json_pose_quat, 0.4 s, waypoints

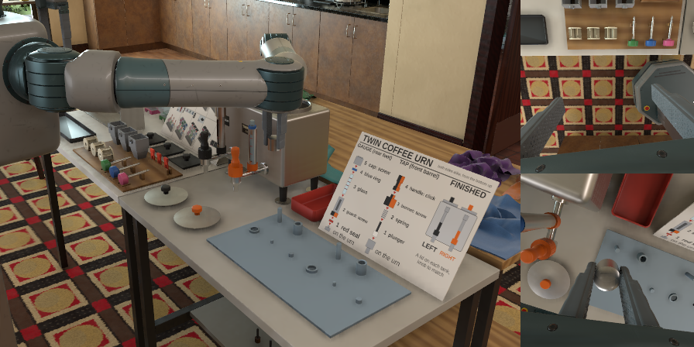R 645 -280 244, 0 0 -100, 8 -100 0, 34. L 420 472 431, 0 0 -100, 0 -100 0, 128. Base. Camera -402 -1267 790, 65 64 -41, 71 -71 1
{"right": {"position": [0.645, -0.280, 0.244], "rotation": [0.000, -0.999, -0.038, -0.001], "gripper": 0.034}, "left": {"position": [0.420, 0.472, 0.431], "rotation": [0.000, -1.000, -0.001, 0.001], "gripper": 0.128}, "base": [0.000, 0.000, 0.000]}

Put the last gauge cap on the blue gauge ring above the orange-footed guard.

{"right": {"position": [0.680, -0.172, 0.313], "rotation": [0.002, -0.996, -0.087, -0.004], "gripper": 0.024}, "left": {"position": [0.420, 0.473, 0.431]}}
